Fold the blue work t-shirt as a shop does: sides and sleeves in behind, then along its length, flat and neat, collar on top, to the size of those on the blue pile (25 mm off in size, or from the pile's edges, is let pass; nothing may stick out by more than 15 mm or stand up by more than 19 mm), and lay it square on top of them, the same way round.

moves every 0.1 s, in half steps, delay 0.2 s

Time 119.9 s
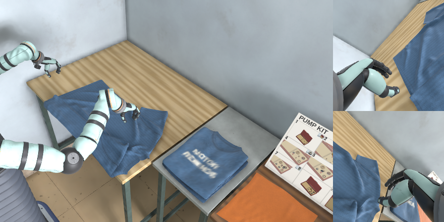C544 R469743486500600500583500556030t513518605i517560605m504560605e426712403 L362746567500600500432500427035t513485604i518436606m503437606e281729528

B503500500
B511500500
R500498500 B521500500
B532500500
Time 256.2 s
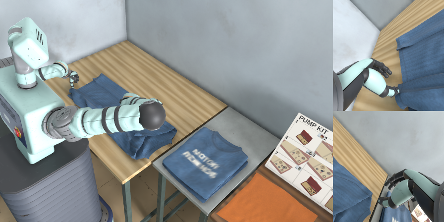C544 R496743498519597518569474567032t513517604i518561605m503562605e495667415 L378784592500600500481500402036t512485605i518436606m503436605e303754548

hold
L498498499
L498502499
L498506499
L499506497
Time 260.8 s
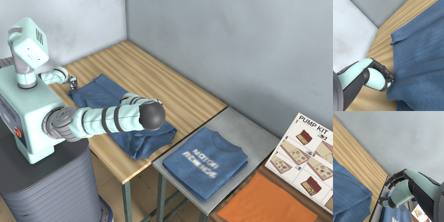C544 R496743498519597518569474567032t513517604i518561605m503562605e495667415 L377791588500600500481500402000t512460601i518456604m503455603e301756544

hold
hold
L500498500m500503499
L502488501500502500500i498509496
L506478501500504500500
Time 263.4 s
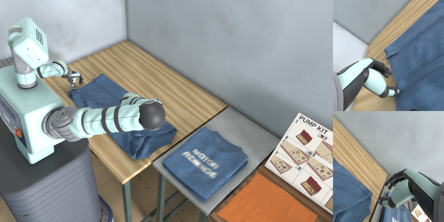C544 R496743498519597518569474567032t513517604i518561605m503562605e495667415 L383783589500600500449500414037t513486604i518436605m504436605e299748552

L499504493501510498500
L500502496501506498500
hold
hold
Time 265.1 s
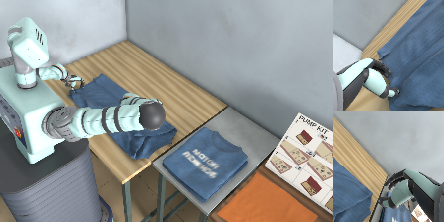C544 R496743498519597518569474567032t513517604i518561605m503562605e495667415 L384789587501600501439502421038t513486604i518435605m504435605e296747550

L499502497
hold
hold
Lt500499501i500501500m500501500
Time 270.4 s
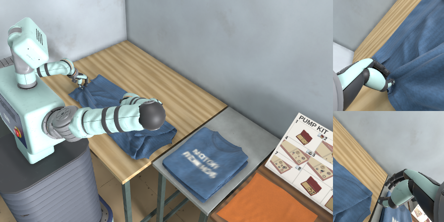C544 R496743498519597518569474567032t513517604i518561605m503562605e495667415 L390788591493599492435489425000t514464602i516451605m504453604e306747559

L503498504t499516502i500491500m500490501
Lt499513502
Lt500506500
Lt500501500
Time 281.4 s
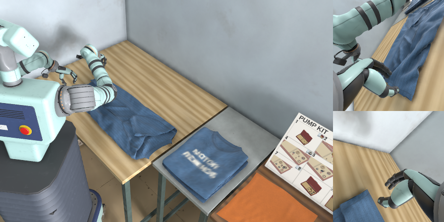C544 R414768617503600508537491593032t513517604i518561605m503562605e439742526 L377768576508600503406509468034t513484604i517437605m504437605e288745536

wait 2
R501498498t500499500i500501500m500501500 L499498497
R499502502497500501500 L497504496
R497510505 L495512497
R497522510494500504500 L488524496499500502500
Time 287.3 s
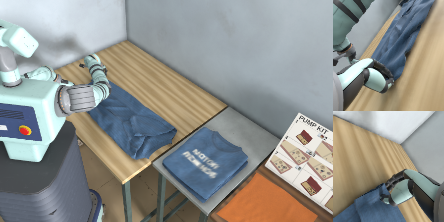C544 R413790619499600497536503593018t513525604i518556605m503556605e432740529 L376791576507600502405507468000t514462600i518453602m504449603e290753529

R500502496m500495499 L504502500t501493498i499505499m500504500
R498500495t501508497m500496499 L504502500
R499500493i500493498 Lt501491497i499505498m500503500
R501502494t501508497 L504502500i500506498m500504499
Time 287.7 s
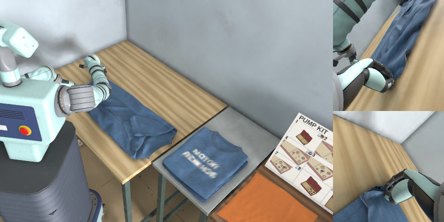C544 R412791618499600497536503593001t513536601i517548603m503551603e432741528 L377791577507600502405507468000t514462601i517455603m503452603e291753529

R500502496t501509497i500492498m501497500 Lt501490496i500507498
R498502495i500491498m501496500 L504502500
R499502493t501509497i500491497 L504502500m501504499
R499502493t501510496i499490496m500495498 L504502500t501489495
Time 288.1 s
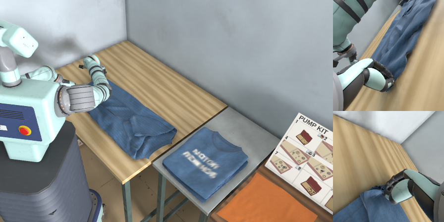C544 R412791618499600497536503593000t514536601i517548604m503550603e432741528 L377791577507600503405507468000t514462601i517456603m503453603e292753530

Rt501511496i499490496m500495498 Li499507497
Lm500504499
hold
Rt501511495i499489496 Li500507497
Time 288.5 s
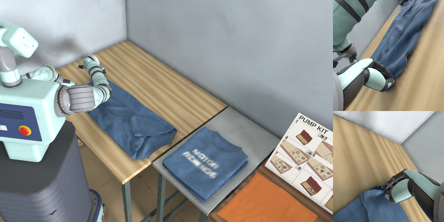C544 R412791617499600497536503593000t514537602i517548604m504549604e433742527 L378791577507600502405507468000t514463602i517456603m503454603e293753530

L500502500
Lt501488495
Rt501512495
hold
Li500508497m501504499
R502500496m500495498 L500498500
R504494497500498500500 L499492497
R507484499503496499500i500488495 L499482497500504500500t501488495
R508472497504496500500 L500472496501506498500t501488495m500505498
R507466495504494500500 L501466494501506498500i498509496
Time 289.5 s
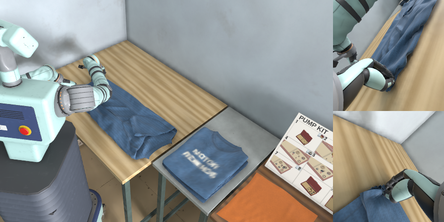C544 R412790617499600497535503594000t513537602i517548605m503547604e434742527 L378790577506600502405507469000t514462602i518456604m504454604e292752531

R507464495505494498500 L499464493498506499500
R507464499505494498500 L498466495498506499500
R507470499504494497500 L499468497501506498500
R505478498 L501476498
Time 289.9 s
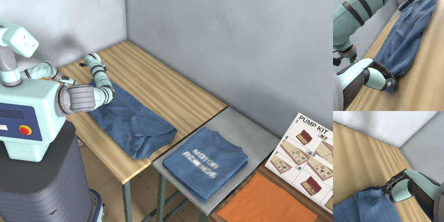C544 R414783617500600501531499595000t513537602i517548605m503546603e438743526 L378783576508600502404508473000t513461602i517456604m503455604e290749533

R504486497502498501500 L500486496500502500500
R501490498 L499492497
hold
hold
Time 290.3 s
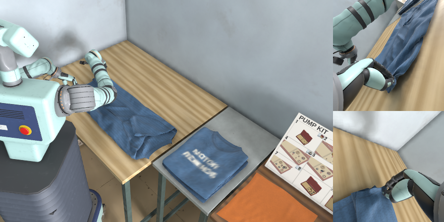C544 R415779617500600503528497596000t513537602i517548604m503546603e439743525 L378779576508600502403508476000t513461602i517456604m503455604e290748534

hold
Rt502512495
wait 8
Lt502488495
hold
hold
Lm500505498
Lt502488494i500510496
hold
Li500511495
Lt502488494
hold
hold
Lm501505498
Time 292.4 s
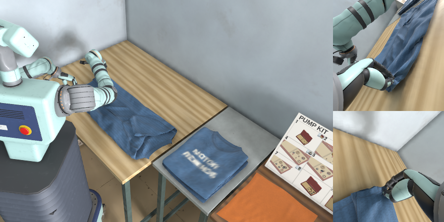C544 R415779617500600503528497596000t513537602i517547604m503546603e439743525 L378779576508600502403508476000t513461602i517455604m503455605e290748534

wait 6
L499498497
L499506497501496498500
L497514496502490496500
L495524497501484494500
L495530497501482494500
L495526497502484496500
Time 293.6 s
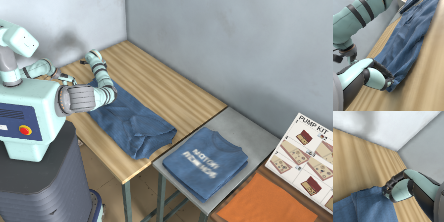C544 R415779617500600503528497596000t513537602i517547604m503546603e439743525 L378781576510599503405510471000t513461602i517455604m503455605e289751531

L496518498502488496500
L499508497501492498500
hold
hold
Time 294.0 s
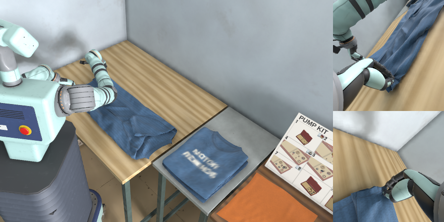C544 R415779617500600503528497596000t513537602i517547604m503546603e439743525 L377787576513599505409514461000t513461602i517455604m503455605e289755527

hold
L498494499t501493497i500507497m500503498
L496490498t500507501i500497500m500495500
L497488496t500510503i500496501m500496501
L497490496t499517503i500490501m500490501
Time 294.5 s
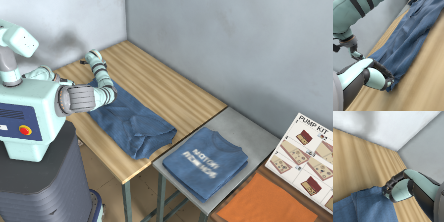C544 R415779617500600503528497596000t513537602i517547604m503546603e439743525 L377787576513599505409513460000t513461602i518455605m503455604e288754527

L497492496t500519502i500486501m500486501
L499494497t500519501i500483500m500486500
Lt500518500i500482500m500485500
Lm500488500
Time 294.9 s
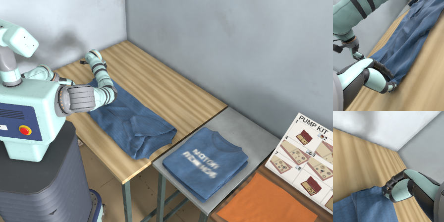C544 R415779617500600503528497596000t513537602i517547604m503546603e439743525 L376785576513599505409514460016t513475605i518446606m503446605e288754527

hold
hold
hold
L501500498t500499500i500501500m500501500
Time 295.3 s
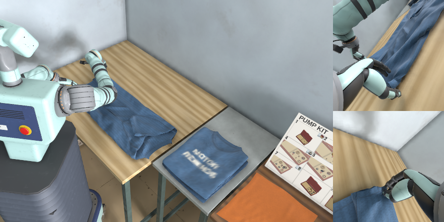C544 R415779617500600503528497596000t513537602i517547604m503546603e439743525 L376785576513599505409514460051t513493605i518429606m503429605e288754527

L503504499501496503500t500499500m500501500
L503508499
L503506499499496502500
L500502500
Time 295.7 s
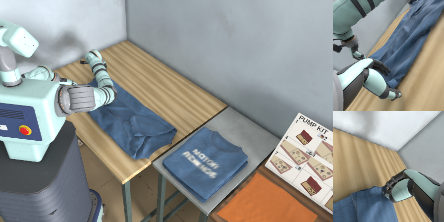C544 R415779617500600503528497596000t513537602i517547604m503546603e439743525 L376786576512599505410513458050t513492605i518429606m503429605e288754527

hold
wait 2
L501498498
L501502498
L501506498
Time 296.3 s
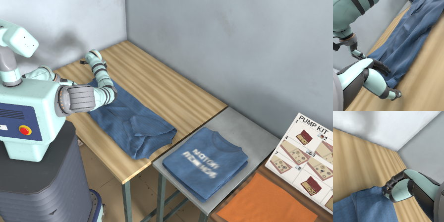C544 R415779617500600503528497596000t513537602i517547604m503546603e439743525 L376788576511599505410512457050t513492605i518429606m503430605e289755526

L501506498
L501506498
L501506498
L501506498
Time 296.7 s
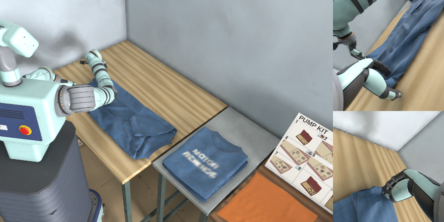C544 R415779617500600503528497596000t513537602i517547604m503546603e439743525 L377789576511599505410512457050t513492605i518429606m503430605e289755526

L501506498
L499496497
hold
hold
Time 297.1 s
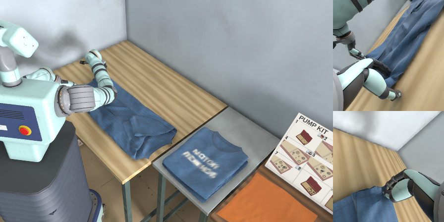C544 R415779617500600503528497596000t513537602i517547604m503546603e439743525 L377790576510599505410511457050t512492604i518429606m503430605e290755526

hold
hold
L501498498
hold
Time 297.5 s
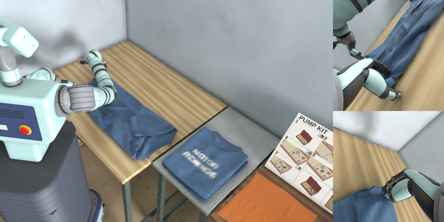C544 R415779617500600503528497596000t513537602i517547604m503546603e439743525 L377790576511599505410512457050t512492605i518429606m503430605e289755526

L501500498
L501502498
hold
Lt500498500m500501500
L503502499t501491500i500505500m500503500
L504504500t501486499i500509499m500505499
L504502500t502478497i500513498m500507498
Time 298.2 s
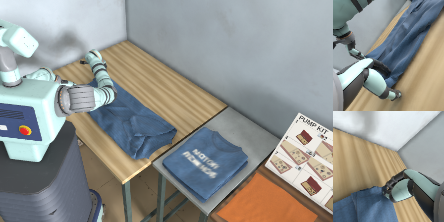C544 R415779617500600503528497596000t513537602i517547604m503546603e439743525 L377790576511599505410512457050t512492604i518430606m503430605e290755526

L504502500t501482497m500507498
L506500501t500504501i500498501m500501501
L504498500t499507501i500497501m500498501
L503498499t499509502i500495502m500500502
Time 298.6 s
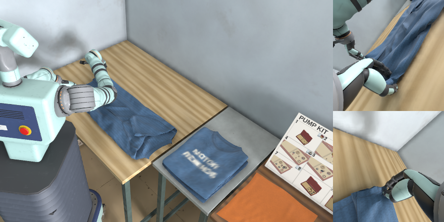C544 R415779617500600503528497596000t513537602i517547604m503546603e439743525 L378790577511599505410512457022t514474602i518442604m503437604e291755526

L503502499t499504501i500500501m500500501
L504502502t500498500i500504499m500502500
Lt500491499i500509498m500504499
L504504502t501483496i500512497m500506498
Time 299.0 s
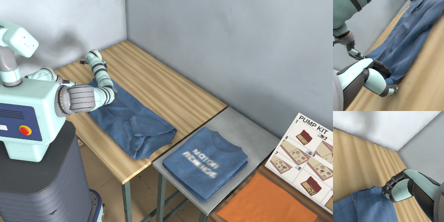C544 R415779617500600503528497596000t513537602i517547604m503546603e439743525 L379790577511599505410512457030t513480604i518438606m503437606e292755527

L506502501t501481495i500511497m500506498
L504500500t501485495i500510497m500506498
L503500499m500505499
L503500499t500494498i499506499
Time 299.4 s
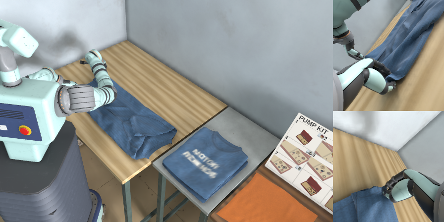C544 R415779617500600503528497596000t513537602i517547604m503546603e439743525 L380791578511599505410512457010t514468601i518448603m503442604e293755527

L504500500m500503500
L504500500t500493498i499507498m500503500
L504502500i500507498m500503500
L504502500t501492497i500508498m500503500
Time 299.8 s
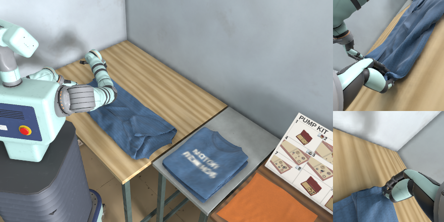C544 R415779617500600503528497596000t513537602i517547604m503546603e439743525 L381791578511599505410512457002t514464601i517451603m503447603e294755528

L504502500t501491497
L504502500i500509498m500503500
L504504500t501490496i500509497
L504504500t501489496m501504500
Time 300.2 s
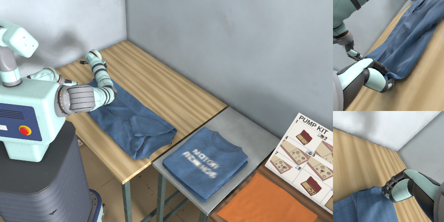C544 R415779617500600503528497596000t513537602i517547604m503546603e439743525 L381791578511599505410512457001t514464601i517452604m503449603e294755528

L504502500i500509496m501504499
L504502502
Lt500488495i499510496
L503502499
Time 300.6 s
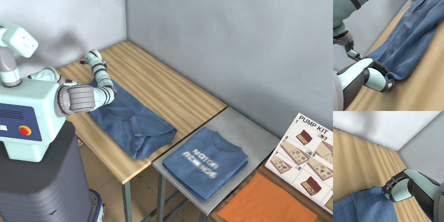C544 R415779617500600503528497596000t513537602i517547604m503546603e439743525 L382790579511599505411512457001t515464602i518452604m504450604e295755528

hold
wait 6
L499498497
L499492497499502502500
L499482497499504502500t501488495
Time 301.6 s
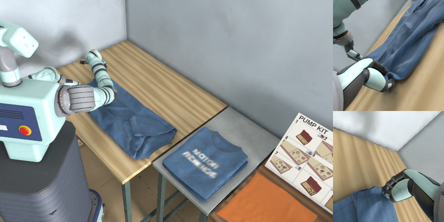C544 R415779617500600503528497596000t513537602i517547604m503546603e439743525 L383790579511599505410512457001t514464602i517451604m504450604e295755528

L498474495499506502500
L497470492499508502500i500511496
L496466494500508500500m500503499
L496466494500508500500
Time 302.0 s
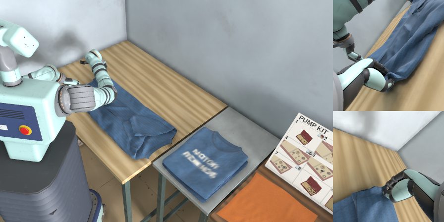C544 R415779617500600503528497596000t513537602i517547604m503546603e439743525 L382787578510599504409511460000t514464602i517451604m504450604e294752531

L496472494499506502500
L498478495499504502500i500512496m500503499
L499484497500504500500
Lt501487495
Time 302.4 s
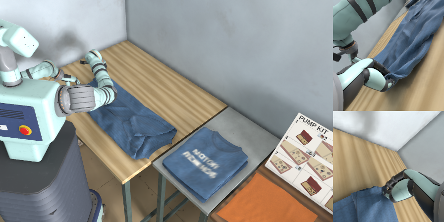C544 R415779617500600503528497596000t513537602i517547604m503546603e439743525 L382781577509599504407510465000t514464602i517451605m504451604e293750533

Lm500504498
Lm500504499
Lt501486494i500513495
hold
hold
Lm500505498
Lt501485494
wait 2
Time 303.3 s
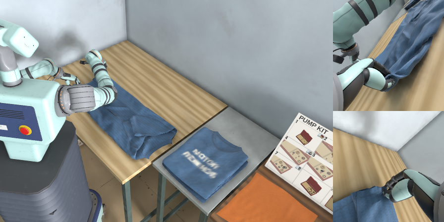C544 R415779617500600503528497596000t513537602i517547604m503546603e439743525 L381779577510599503406510466000t514464603i516451605m504452604e293749533

Lt501485493i500514494
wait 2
R502490496500498500500 L500490496500502500500
R504482495503496499500 L501484494500504500500
R511472492503492499500 L504472491500508500500
R514462489503490499500 L506460487500512500500
R518452486504486500500 L506452483500514500500
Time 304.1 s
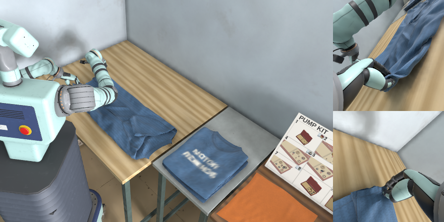C544 R416777617501600504527496596000t513537602i517547604m503546603e440743525 L382778577510599503406510468000t514463603i516451605m504452604e292749534

R524444483505482498500 L510444480500518500500
R528438478505482498500 L514438476500518500500
R535434475504484500500 L517434470500518500500
R536434471503486499500 L520434468500516500500
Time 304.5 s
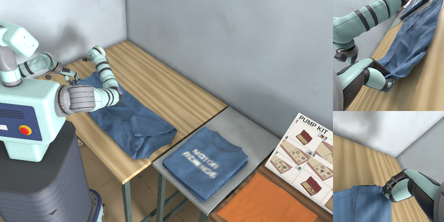C544 R420768615501600507516493598000t513537602i517547604m503546603e447743523 L383768574510599502403510479000t514463603i516451605m504452604e292743538

R539436466503488499500 L526434466500512500500e523472522
R540438464503488499500 L529438463498512499500
R541440462502488501500 L532442462498512499500
R539446461502490501500 L532446462500510500500
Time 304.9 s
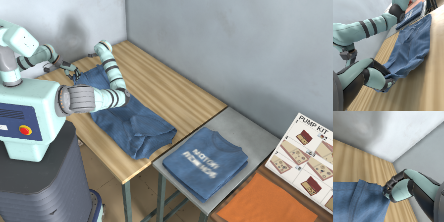C544 R428754609501599511505489599000t513537602i517547604m503546603e456742519 L388754567510599502401510490000t514463603i516451605m504452604e295736544

R534454463503492499500 L529454463500510500500
R528462467503492499500 L527462469498508499500
R523470471500494500500 L521470475500506500500
R517478479 L513478482500504500500
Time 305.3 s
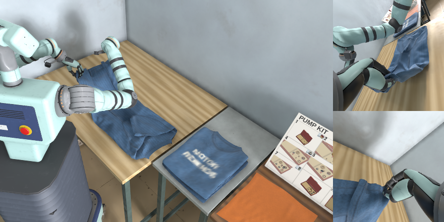C544 R437742600500599514496486599000t513537602i517547604m503546603e467740514 L396742558510599500401510499000t514463603i516451605m504452604e303728549

R509486487500498500500 L508486488
L504492493
R499496497 L499496497501502498500
hold
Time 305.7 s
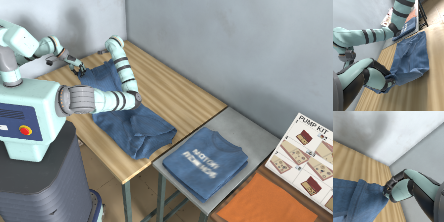C544 R441738596499599514493486599000t513537602i517547604m503546603e469739512 L400738555510600500400510501000t514463603i516451605m504452604e306726550

hold
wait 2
L497496496
R496496498 L495496497
hold
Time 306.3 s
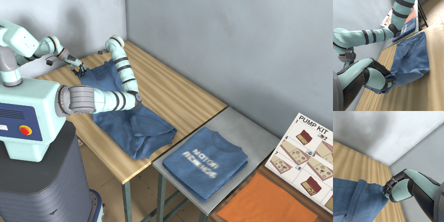C544 R441738596499599514493486599000t513537602i517547604m503546603e469739512 L400738555510599500401510502000t514463603i516451605m504452604e306726550

hold
hold
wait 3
B497497500
B489487500
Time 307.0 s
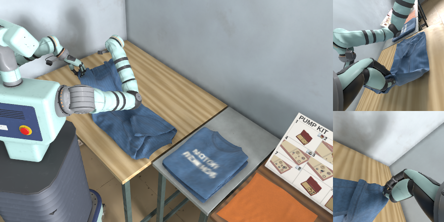C544 R441738596499599514493486599000t513537602i517547604m503546603e469739512 L399738555510599500401510502000t514463603i516451605m504452604e305726550

B480475500
B473467500
B471465500
B475470500
